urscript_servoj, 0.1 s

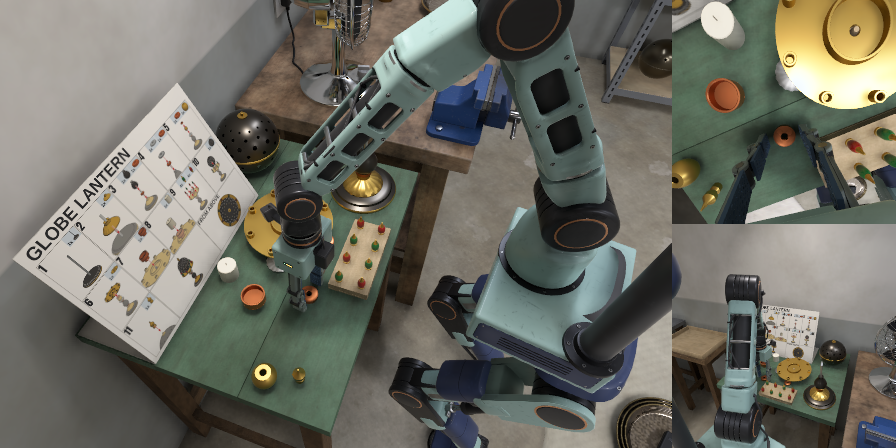R joints -21 25 12 117 -8 38 37, 394 217 27, 0 0 -100, 1 -100 0, 52. Torso joints 255. Camera 136 575 799, 29 -54 -79, -88 -48 0
servoj([-0.3655, 0.4389, 0.2027, 2.0472, -0.1356, 0.6692, 0.6510])
rq_move(158)
set_torso([0.255])

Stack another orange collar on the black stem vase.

servoj([-0.3687, 0.4506, 0.1990, 2.0509, -0.1404, 0.6512, 0.6546])
